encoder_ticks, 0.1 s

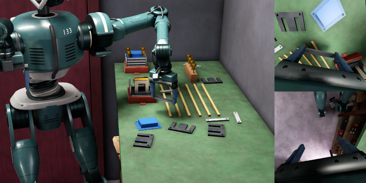R joints -20 133 42 134 -50 73 -118, 291 -198 1051, 0 0 -100, 0 100 0, 110. L joints 74 110 -88 136 -98 80 -33, 231 428 880, -3 7 -100, -87 -49 0, 95. Torso joints 357. Base. Camera 1708 -363 1623, -84 38 -39, 41 91 0
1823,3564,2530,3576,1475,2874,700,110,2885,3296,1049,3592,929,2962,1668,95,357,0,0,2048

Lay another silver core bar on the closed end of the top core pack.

1823,3563,2530,3576,1475,2874,700,110,2882,3287,1052,3614,931,2963,1704,83,357,0,0,2048
